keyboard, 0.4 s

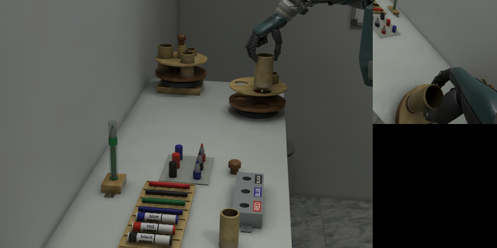R 260 515 1933, 1 100 0, -99 1 -13, 50, tips 15 13 124, 24 78 125, 7 77 125, -10 43 56, -22 42 51. Base. Camera 723, 1 36 93, 100 -2 0

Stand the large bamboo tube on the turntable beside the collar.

> a1 f10 i1 x15
